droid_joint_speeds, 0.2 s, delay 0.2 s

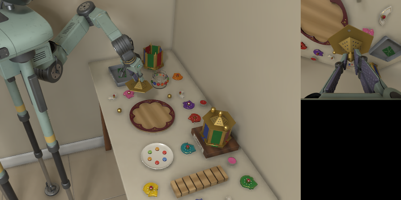R joints -23 108 75 130 89 99 67, 565 -242 930, 42 3 -91, -9 100 -1, 18. Torso joints 605. Base. Camera -213 -1068 1775, 54 52 -66, 70 -71 2

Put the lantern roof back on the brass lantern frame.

[-0.18, 0.10, 0.14, -0.61, 0.03, 0.13, 0.13, 0.93, -0.005, 0.000, 0.000, 0.00]
